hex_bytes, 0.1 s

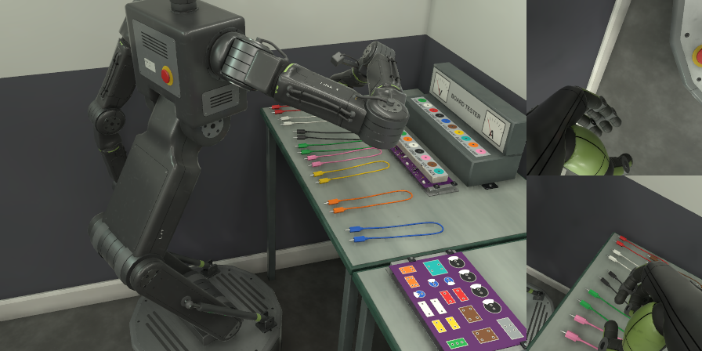R 183 691 1366, -27 96 -9, -32 0 95, 12, tips 17 28 107, 17 66 108, 7 44 75, -10 40 66, -21 39 60. L -523 1230 1412, -33 65 -68, 6 -71 -71, 36, tips 15 -21 124, 21 -72 126, 4 -73 125, -12 -73 122, -27 -75 109. Base. Camera 1668, 0 55 83, 100 1 0

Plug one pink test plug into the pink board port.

7F47FE829800800800E008008008008008008008008008008008008008008008008008008008008008009E4800800800800800800800800800800800800800800800800800800
